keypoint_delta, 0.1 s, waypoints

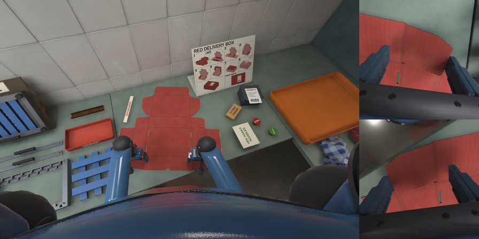R 100 851 232, -3 100 0, -100 -3 1, 94. L -223 850 234, 3 100 0, -100 3 1, 94. Base. Head -5 61. Camera 888, 0 87 49, 100 0 0

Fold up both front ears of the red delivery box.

R482477501500500501500500498 L517477499502502499502500501 B500500500 E499500
